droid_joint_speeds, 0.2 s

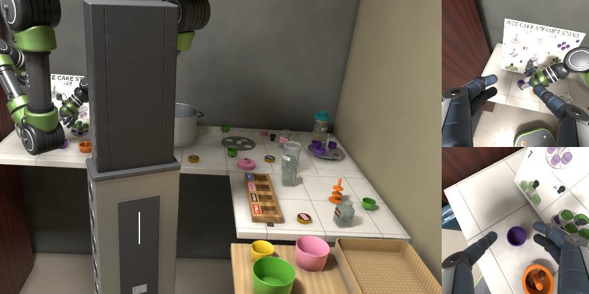R joints -25 23 67 47 -75 58, 609 131 1002, 44 33 -84, 62 -79 2, 59, tips 0 -39 145, 12 38 147, -12 38 147. L joints 24 -4 138 66 -108 69, 486 221 1247, 73 -21 -65, -27 -96 0, 60, tips 0 39 145, 12 -38 147, -12 -38 146. Torso joints 817. Base. Camera -1167 272 1708, 81 -42 -41, -43 -90 8

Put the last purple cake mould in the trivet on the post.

[0.01, 0.03, -0.30, 0.06, 0.18, -0.22, 0.53, 0.000, 0.000, 0.000, 0.000, 0.000, 0.000, 0.000, 0.000, 0.000, 0.00, 0.00, 0.00, 0.00, 0.00, 0.00, 0.52, 0.000, 0.000, 0.000, 0.000, 0.000, 0.000, 0.000, 0.000, 0.000, 0.000, 0.000, 0.000, 0.00]
